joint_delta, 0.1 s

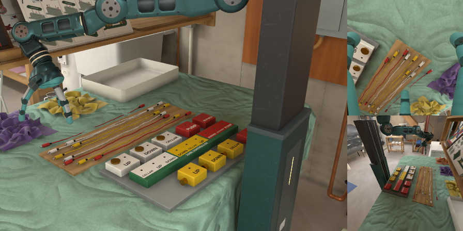R joints -41 78 2 27 -110 44, 460 389 1045, -1 0 -100, 100 0 -1, 148, tips 0 -84 153, 73 42 153, -73 42 153. Torso joints 763. Base. Camera -490 1075 1549, 53 -74 -42, -81 -59 2

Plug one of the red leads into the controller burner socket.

R500492518501491504500 B499500501
